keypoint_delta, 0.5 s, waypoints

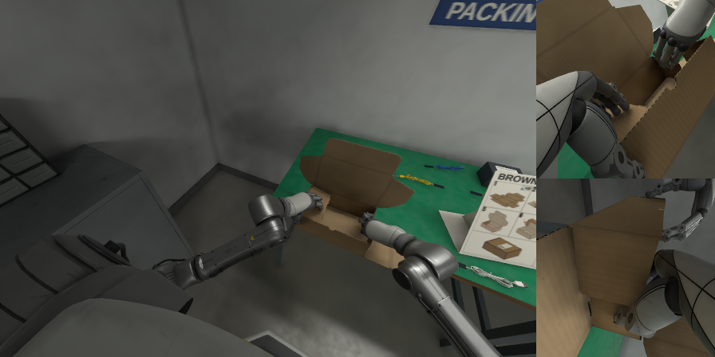R 373 616 392, 30 55 78, -93 -3 38, 0, tips 17 41 134, 25 54 136, 7 54 134, -11 53 131. L 151 598 412, 35 91 21, -78 41 -47, 78, tips 11 -4 133, 25 -97 135, 7 -99 135, -11 -97 132. Base. Head 27 45. Camera 1471, 0 70 71, 100 0 0

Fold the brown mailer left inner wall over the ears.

R501503502499502498499502498t500534484i494478489m499493496r500496498 L504498506460507476512507495t498514500i500485500m500480500r500484499 B500500500
